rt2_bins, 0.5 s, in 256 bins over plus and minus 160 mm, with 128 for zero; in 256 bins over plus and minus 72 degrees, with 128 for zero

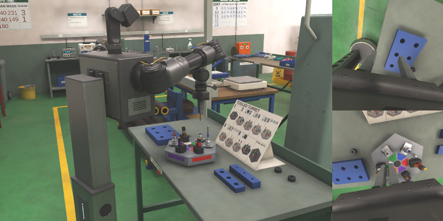R 568 -31 245, 0 0 -100, -26 -97 0, 9. L 470 402 231, 0 0 -100, 96 -27 0, 58. Base. Camera -721 -1260 751, 62 74 -27, 76 -65 -2

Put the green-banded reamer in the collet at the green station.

0 128 130 92 128 129 128 255 128 128 128 128 128 128 122 128 128 128
